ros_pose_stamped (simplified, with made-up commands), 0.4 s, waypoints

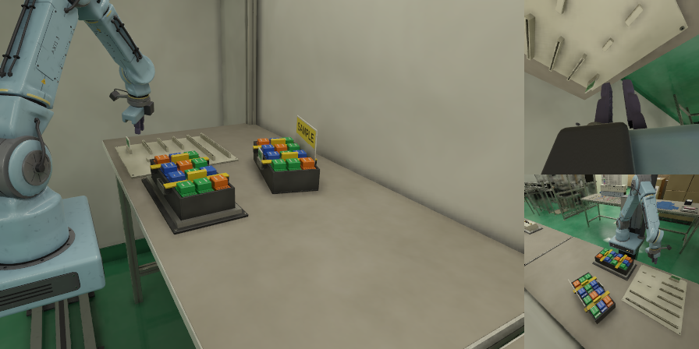R 378 428 129, 0 28 -96, -59 -77 -23, 15. Base. Camera 168 -788 441, 45 81 -38, 88 -48 1
pose: {position: {x: 0.3784, y: 0.4279, z: 0.1294}, orientation: {x: -0.941, y: 0.308, z: 0.044, w: 0.137}}
gripper: {position: 0.0148}
base: {forward: 0.0000, left: 0.0000, turn_left: 0.000}

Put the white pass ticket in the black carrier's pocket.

pose: {position: {x: 0.3709, y: 0.5021, z: 0.1128}, orientation: {x: -0.862, y: 0.501, z: 0.036, w: 0.070}}
base: {forward: 0.0000, left: -0.0001, turn_left: 0.000}
